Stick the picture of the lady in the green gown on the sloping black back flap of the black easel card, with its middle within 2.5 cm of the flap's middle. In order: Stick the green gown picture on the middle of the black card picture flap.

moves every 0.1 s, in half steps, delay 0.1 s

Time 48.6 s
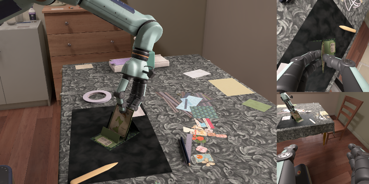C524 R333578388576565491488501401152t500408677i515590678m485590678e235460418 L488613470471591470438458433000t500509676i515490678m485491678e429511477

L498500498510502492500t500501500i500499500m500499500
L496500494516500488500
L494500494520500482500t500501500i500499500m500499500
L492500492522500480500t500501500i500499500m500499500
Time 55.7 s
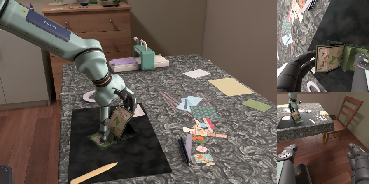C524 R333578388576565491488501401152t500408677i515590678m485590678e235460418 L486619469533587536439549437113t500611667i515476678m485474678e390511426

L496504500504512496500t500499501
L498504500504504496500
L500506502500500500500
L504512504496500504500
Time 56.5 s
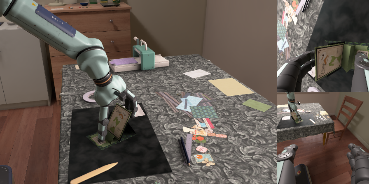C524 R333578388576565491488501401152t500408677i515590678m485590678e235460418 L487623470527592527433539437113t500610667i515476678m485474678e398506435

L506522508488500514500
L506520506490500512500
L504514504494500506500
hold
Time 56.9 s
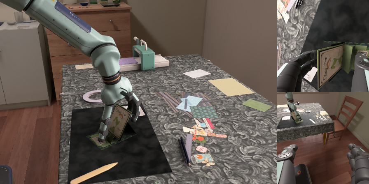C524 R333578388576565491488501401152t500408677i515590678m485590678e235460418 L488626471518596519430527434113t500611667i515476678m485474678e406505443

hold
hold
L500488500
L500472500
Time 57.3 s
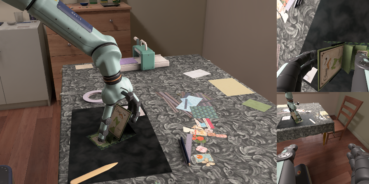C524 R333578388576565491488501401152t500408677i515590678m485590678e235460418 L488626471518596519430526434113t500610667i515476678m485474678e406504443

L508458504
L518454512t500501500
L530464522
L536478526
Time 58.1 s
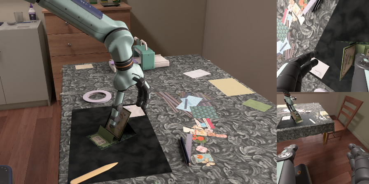C524 R334578388576565491488501401152t500408677i515590678m485590678e235460418 L499617478519596520430528434112t500610667i515476678m485474678e411504449

L524498510
L522498508t500501500
L522500506t500499501
L522498506t500500501
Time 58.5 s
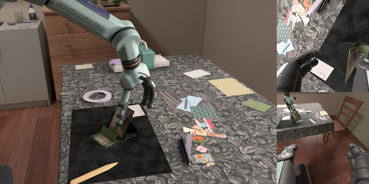C524 R333578388576565491488501401152t500408677i515590678m485590678e235460418 L504617480519596520430528434112t500610667i515476678m485474678e414506451

L514496504t500501500
L504490500
L492476494
L484460490t500499500
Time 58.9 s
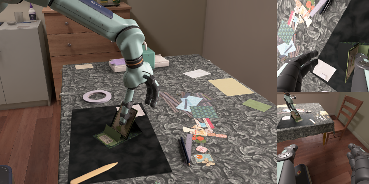C524 R334578388576565491488501401152t500408677i515590678m485590678e235460418 L505615481519596520430528434112t500610667i515476678m485474678e415507452

L482444490t500501500
L484430490e466462492
L482420490502500496500t500501499e458458488
L482416488506500494500e452456486
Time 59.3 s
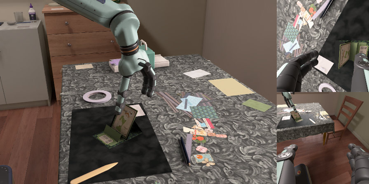C524 R334578388576565491488501401152t500408677i515590678m485590678e235460418 L501600478521596520430529435113t500610667i515476678m485474678e406497451

L482424488508498494500t500501499
L486442490506498494500t500500501
L492470494t500499501
Lt500500501
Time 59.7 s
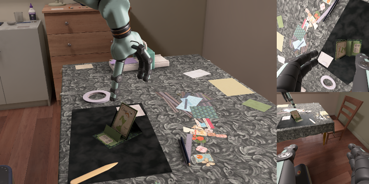C524 R333578388576565491488501401152t500408677i515590678m485590678e235460418 L498588476525594524432534435114t500611666i515476678m485474678e399491449

hold
hold
L486486502504500496500t500488507i500474501m500474501
L472468504506500492500t500465511i500462500m500471501
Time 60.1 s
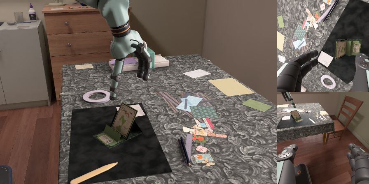C524 R334578388576565491488501401152t500408677i515590678m485590678e235460418 L497587476526593525432536436116t500608668i515471679m485469679e397490448

L456452504508500490500t500460508i500465500m500466499
L446442508510500488500t500477502i500474498m500474498
L440436510512500486500t500495499i500482499m500480499
L438434510512500486500t500506500i500486499m500485499
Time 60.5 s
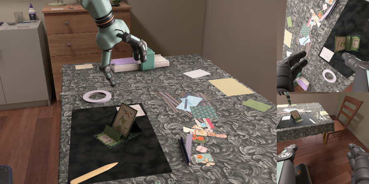C524 R334578388576565491488501401152t500408677i515590678m485590678e235460418 L487575478534589531436546438119t500573676i515432678m485432678e381481444

L444440508512500488500i500488500m500488500
L456452506510498490500t500508501i500489500m500489500
L468466506508498492500t500511500i500490500m500490500
L480478504506500496500t500513500i500489500m500492501
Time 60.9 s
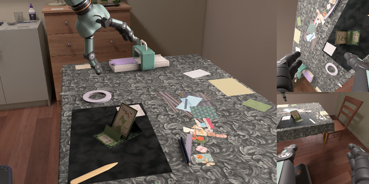C524 R333578388576565491488501401152t500408677i515590678m485590678e235460418 L477564479541584536440555441145t500584677i515417678m485417678e365477440

L490488502i500493500m500493500
hold
hold
hold
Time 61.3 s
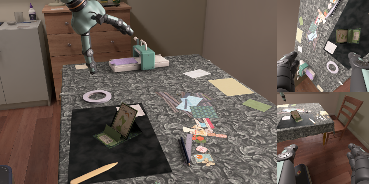C524 R333578388576565491488501401152t500408677i515590678m485590678e235460418 L476562480542583537440556442153t500593677i515409678m485410678e363477440

hold
hold
hold
hold
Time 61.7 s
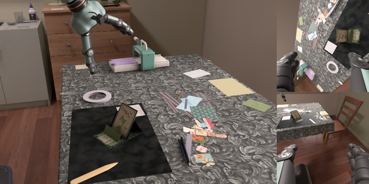C524 R333578388576565491488501401152t500408677i515590678m485590678e235460418 L476562480542583537440556442153t500593677i515410678m485409678e364477440

hold
hold
hold
hold
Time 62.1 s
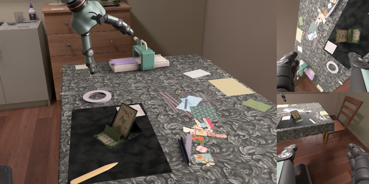C524 R333578388576565491488501401152t500408677i515590678m485590678e235460418 L476562480542583537440556442153t500593677i515410678m485409678e364477440

done
